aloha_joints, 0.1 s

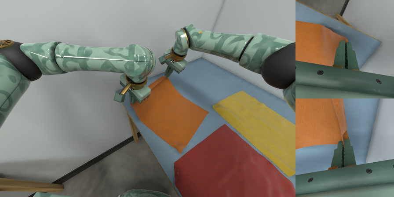R joints 108 10 -105 56 -99 77 -120, 673 -51 932, 22 19 -96, 58 76 29, 2. L joints 104 24 -93 109 124 -122 89, 473 101 934, 16 21 -97, 59 76 26, 2. Torso joints 257. Base. Head 6 49. Camera 179 8 1288, 66 6 -75, 10 -100 0
[1.815, 0.417, -1.625, 1.905, 2.158, -2.129, 1.554, 0.02, 1.885, 0.178, -1.839, 0.979, -1.733, 1.341, -2.086, 0.02, 0.257, 0.000, 0.000, 0.000, 0.098, 0.850]

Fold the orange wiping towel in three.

[1.743, 0.466, -1.619, 1.884, 2.063, -2.133, 1.490, 0.02, 1.813, 0.107, -1.814, 0.859, -1.734, 1.258, -2.098, 0.00, 0.257, 0.000, 0.000, 0.000, 0.099, 0.849]
